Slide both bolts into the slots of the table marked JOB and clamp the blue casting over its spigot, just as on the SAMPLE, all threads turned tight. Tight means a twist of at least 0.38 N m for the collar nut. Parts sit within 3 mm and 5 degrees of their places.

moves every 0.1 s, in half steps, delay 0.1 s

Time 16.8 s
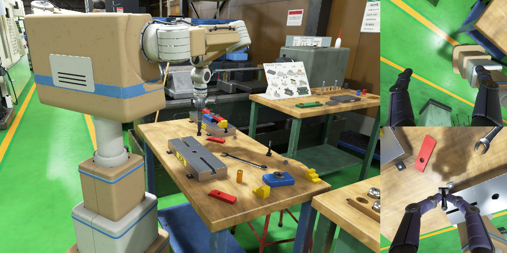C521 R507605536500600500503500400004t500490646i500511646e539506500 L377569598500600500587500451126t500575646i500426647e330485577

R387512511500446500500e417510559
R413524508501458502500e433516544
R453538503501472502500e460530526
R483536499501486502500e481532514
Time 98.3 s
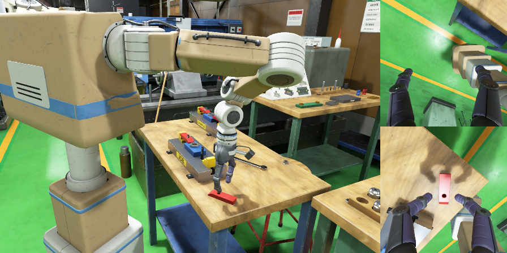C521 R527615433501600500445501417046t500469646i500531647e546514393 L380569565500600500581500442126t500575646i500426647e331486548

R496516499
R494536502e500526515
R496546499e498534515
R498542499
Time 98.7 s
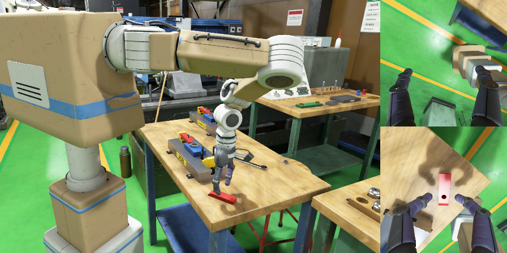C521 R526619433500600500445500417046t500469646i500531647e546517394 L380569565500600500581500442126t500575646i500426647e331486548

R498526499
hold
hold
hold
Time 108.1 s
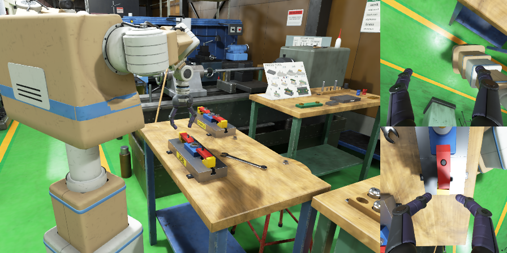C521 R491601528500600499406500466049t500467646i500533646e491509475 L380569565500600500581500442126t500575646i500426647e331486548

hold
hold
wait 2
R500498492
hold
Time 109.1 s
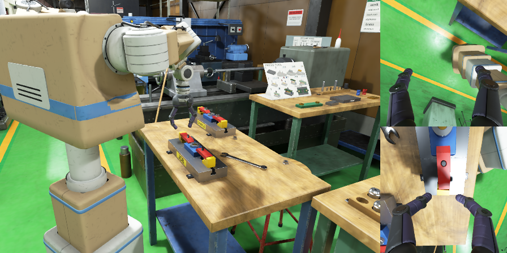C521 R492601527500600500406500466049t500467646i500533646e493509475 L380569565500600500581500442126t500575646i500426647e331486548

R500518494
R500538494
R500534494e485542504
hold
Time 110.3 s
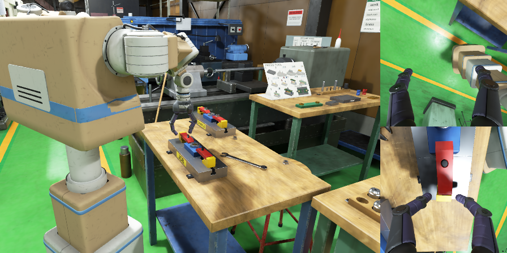C521 R492609527500600500406500466049t500467646i500533646e491516475 L380571565500600500581500442126t500575646i500426647e331490549

R500512494e488528501 L501512496
Re488514501
hold
hold
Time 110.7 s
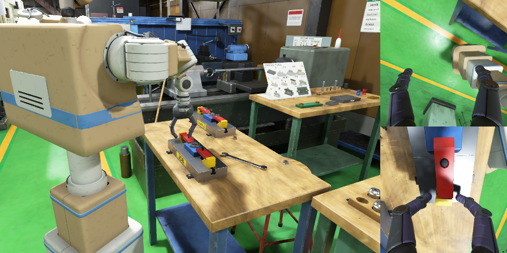C521 R492612528500600500406500466049t500467646i500533646e490522475 L380574565500600500581500442126t500575646i500426647e331494549

hold
Rt500510500i500491500
Rt500512500i500488500
Rt500512500i500488500
Rt500505500i500494500
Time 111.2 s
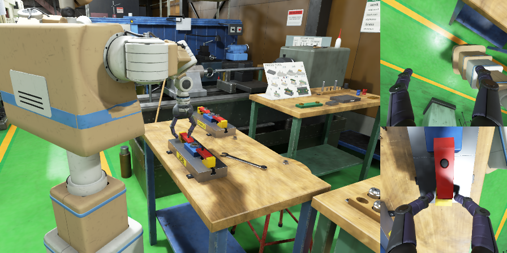C521 R492612528500600500406500466035t500475646i500527647e490522475 L380574565500600500581500442126t500575646i500426647e331494549

Rt500502499i500498499
Rt500508497i500488496
Rt500515494i500478492
Rt500518493i500474490
hold
Rt500518493i500475490
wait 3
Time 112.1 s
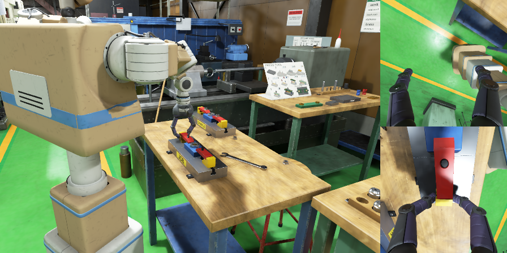C521 R492612528500600500406500466026t500479646i500522646e490522475 L380574565500600500581500442126t500575646i500426647e331494549

hold
R500494492
hold
hold
hold
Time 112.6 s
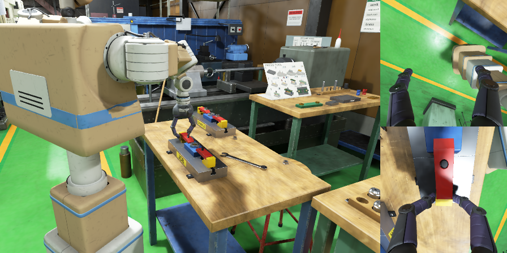C521 R492612527500600500406500466026t500479646i500522646e490522475 L380574565500600500581500442126t500575646i500426647e331494549

R498494492500496500500
R496496493500490500500
R496496493502488499500
R496494493502490499500
R498494492500494500500
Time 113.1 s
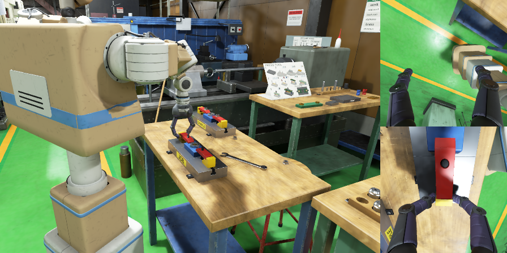C521 R491612527500600500408500461026t500479646i500522646e490522475 L380574565500600500581500442126t500575646i500426647e331494549

hold
hold
hold
hold
R500496494t500509497i500487496
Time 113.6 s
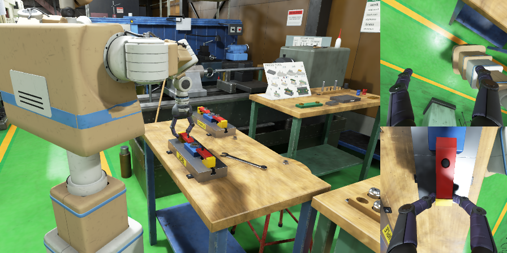C521 R491612527500600500409500458026t500479646i500522646e491521475 L380574565500600500581500442126t500575646i500426647e331494549

R500498494t500499500i500499500
R500496494t500498500i500502500
R500490494t500496500i500504500
R500470494t500492500i500507500
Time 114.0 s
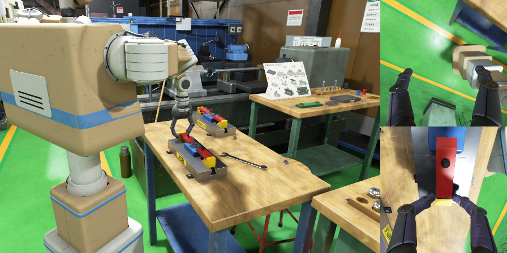C521 R491612527500600500409500458031t500477646i500524647e490522475 L380574565500600500581500442126t500575646i500426647e331494549

R500450492502498501500i500507500
R502438491i500504500
R502438491t500499500
R500458494
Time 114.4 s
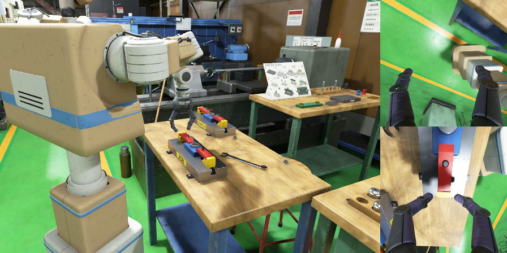C521 R491602527500600501409500458044t500469646i500530647e495515474 L380574565500600500581500442126t500575646i500426647e331494549

hold
hold
R500498494
B501499500
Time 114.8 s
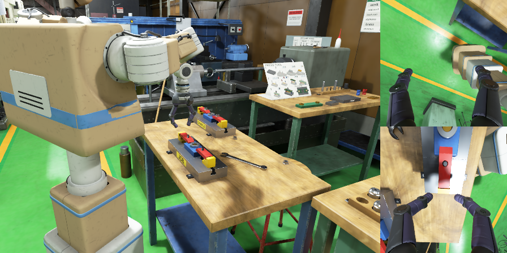C521 R491599527500600501409500458044t500470646i500530647e495512474 L380574565500600500581500442126t500575646i500426647e331494549

B506495504
B515486512
B525477519
B532471524
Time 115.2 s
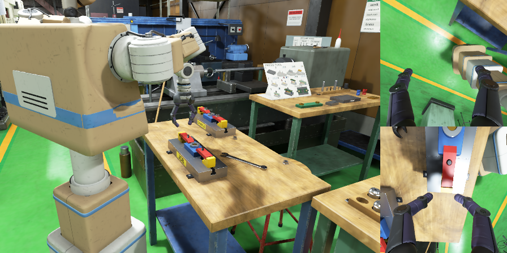C521 R493598529500600501410500456044t500470646i500530647e498512476 L382574565500600500583500443126t500575646i500426647e333494549

B533470524
B531472523
B522480516
B511489509
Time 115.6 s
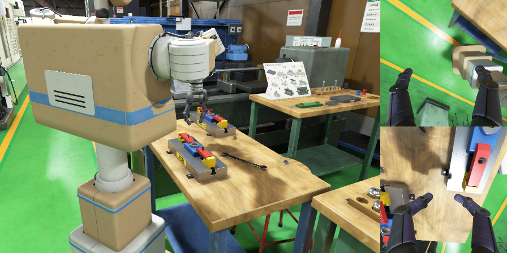C521 R506599539499600500413500450044t500470646i500530647e513512485 L392574567500600500586500449126t500575646i500426647e343494547

hold
hold
hold
hold
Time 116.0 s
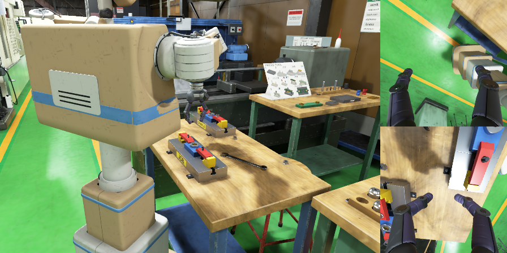C521 R506598539500600501414500449044t500470646i500530647e516512487 L392574566500600500586500450126t500575646i500426647e344495546

hold
hold
hold
hold
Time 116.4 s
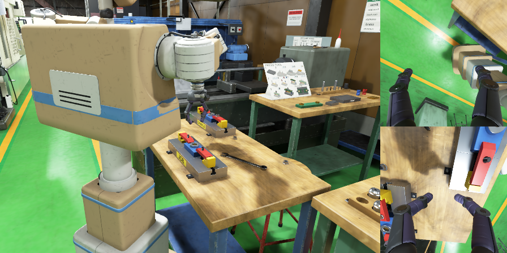C521 R507599540500600501414500449044t500470646i500530647e516512487 L393574567500600500586500450126t500575646i500426647e345494547

hold
hold
R523500485t500501500i500498500
R548504472500498500500t500506499i500492498
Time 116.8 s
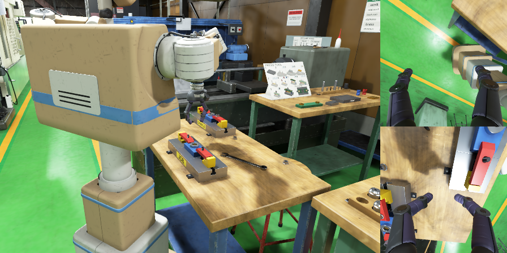C521 R507599540500600501414500449044t500470646i500530647e516512487 L392574567500600500586500450126t500575646i500426647e345494547

R579508457500496500500t500505500i500495500
R599512447500494500500t500506499i500492498
R615514438500492500500t500500501i500501501
R615514438498490501500i500501501
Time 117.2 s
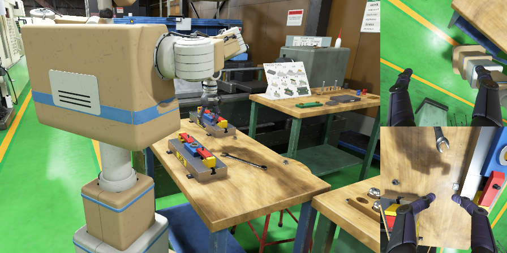C521 R524601531500600501416500446031t500476645i500523645e532511482 L392574567500600500586500450126t500575646i500426647e345494547

R618514439498490499500
R620514439499490498500
R619514437500490500500
R619514437500490500500
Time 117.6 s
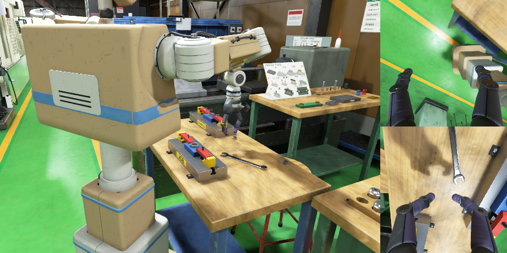C521 R548605519500600500420500441035t500474647i500525647e549511471 L392574567500600500586500450126t500575646i500426647e345495546

R620514439500490500500
R618514439500490500500
R620514439500490500500
R616514440499490498500e520528476
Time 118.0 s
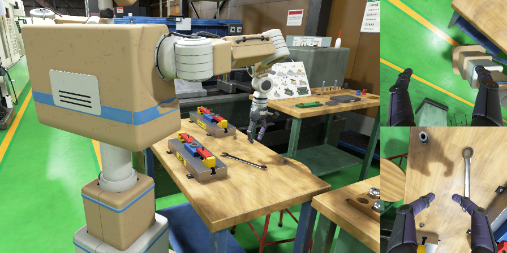C521 R572608507499600500424499435035t500474647i500525647e559512460 L392574567500600500586500450126t500575646i500426647e345495546

R615514442501492498500e514540484
R609516444501494498500e501546498
R583522456499494498500e486544516
R550524471e480542524
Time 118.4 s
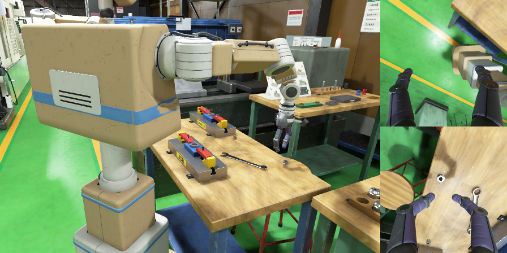C521 R595612495499600500428500431035t500474647i500525647e563519455 L393574567500600500586500450126t500575646i500426647e345494546

R523514487
hold
R497498497
hold
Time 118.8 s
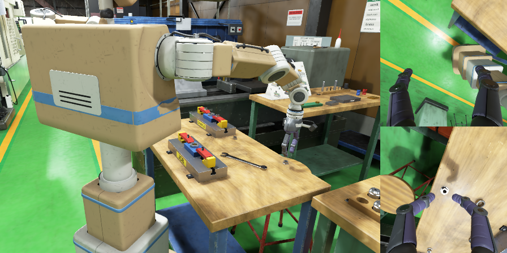C521 R600615493500600500429500430035t500474647i500525647e560524458 L393574567500600500586500450126t500575646i500426647e345495546

hold
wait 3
R493498498
R491498498
R493498498
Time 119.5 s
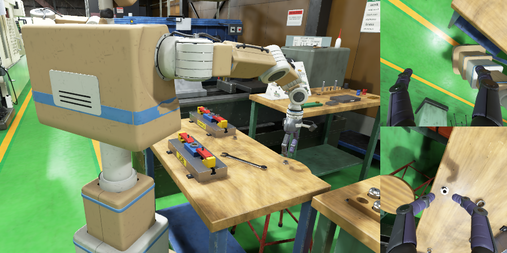C521 R600615493500600500429500430035t500474647i500525647e561524458 L393574567500600500586500450126t500575646i500426647e345495546

hold
hold
R493516496
R491534496
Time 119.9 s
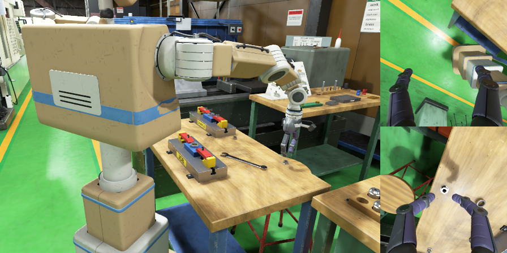C521 R600615494500600500429500430035t500474647i500525647e561524458 L393574567500600500586500450126t500575646i500426647e345495546

R491546498
R495540497
R495526495
hold
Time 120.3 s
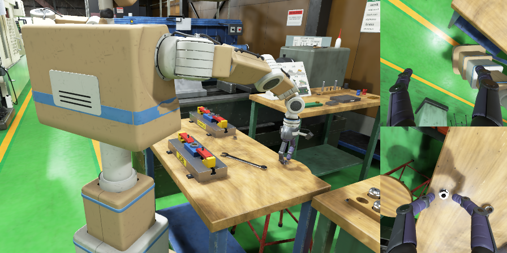C521 R598625494500600499429499430035t500474647i500525647e557531460 L393574567500600500586500450126t500575646i500426647e345495546

hold
hold
R497498497
Rt500501499
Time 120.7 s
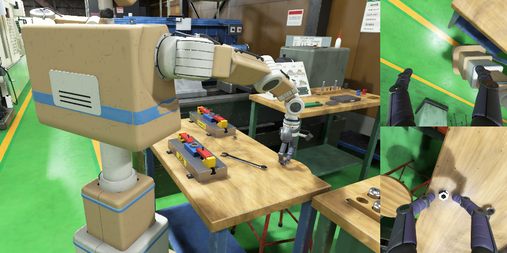C521 R599625494500600500429500430035t500474646i500525647e557532460 L392574567500600500586500450126t500575646i500426647e345495546

Rt500513500i500488500
hold
Rt500512500i500487500
Rt500505498i500492498
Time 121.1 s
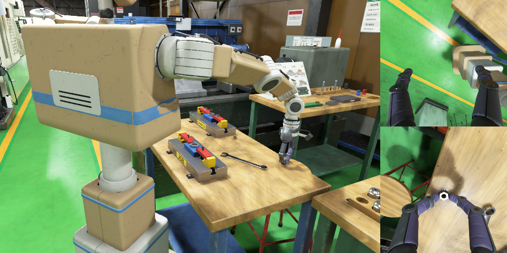C521 R599625494500600500429500430015t500485647i500517647e557532461 L392574567500600500586500450126t500575646i500426647e345495546

Rt500510495i500484493
Rt500516492i500476488
R496486495502496499500t500517492i500476488
R496464495502490499500t500517492i500476488
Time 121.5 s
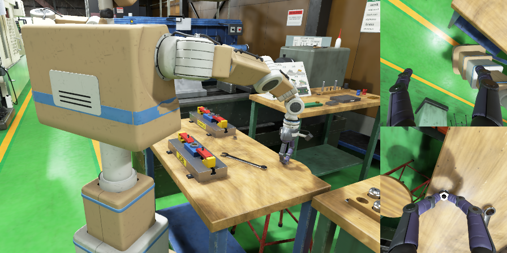C521 R598625494500600500429500430011t500486646i500514646e557533461 L393574567500600500586500450126t500575646i500426647e345495546

R496434495500474500500
R495406495500448500500e524432483
R477396492500424500500i500475488e527428465
R449404488498408501500e527430451
